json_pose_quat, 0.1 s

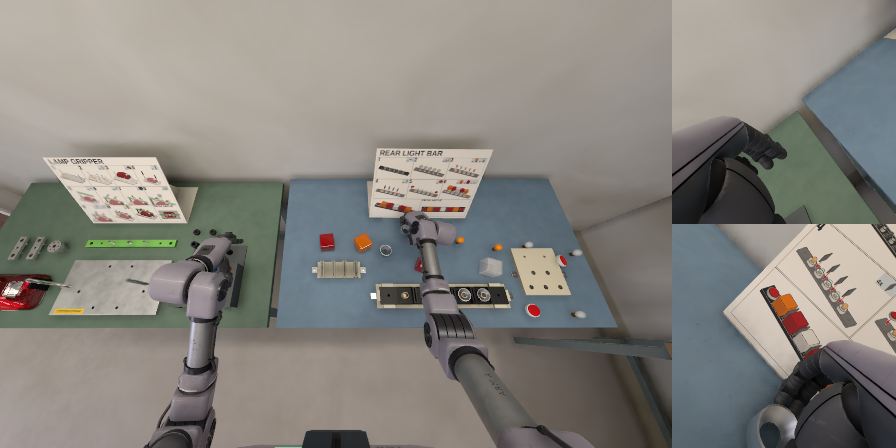R 586 -296 25, 0 0 -100, 97 26 0, 42, tips 15 17 125, 23 74 125, 5 73 126, -11 40 66, -27 38 59. L 400 309 232, 0 0 -100, -100 0 0, 96, tips 15 12 123, 26 -105 124, 5 -106 125, -16 -106 122, -40 -102 103. Base. Head 0 66. Camera 220 0 892, 41 0 -91, 0 -100 0
{"right": {"position": [0.586, -0.296, 0.025], "rotation": [0.000, -0.608, -0.794, -0.001], "gripper": 0.042, "thumb": [0.015, 0.017, 0.125], "index": [0.023, 0.074, 0.125], "middle": [0.005, 0.073, 0.126], "ring": [-0.011, 0.040, 0.066], "little": [-0.027, 0.038, 0.059]}, "left": {"position": [0.400, 0.309, 0.232], "rotation": [0.000, -0.707, 0.707, 0.000], "gripper": 0.096, "thumb": [0.015, 0.012, 0.123], "index": [0.026, -0.105, 0.124], "middle": [0.005, -0.106, 0.125], "ring": [-0.016, -0.106, 0.122], "little": [-0.040, -0.102, 0.103]}, "base": [0.000, 0.000, 0.000], "head": [0.001, 1.149]}

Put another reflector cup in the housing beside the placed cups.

{"right": {"position": [0.586, -0.296, 0.024], "gripper": 0.025, "thumb": [0.016, 0.029, 0.123], "index": [0.023, 0.069, 0.124], "middle": [0.005, 0.069, 0.124], "ring": [-0.011, 0.040, 0.063], "little": [-0.027, 0.038, 0.056]}}
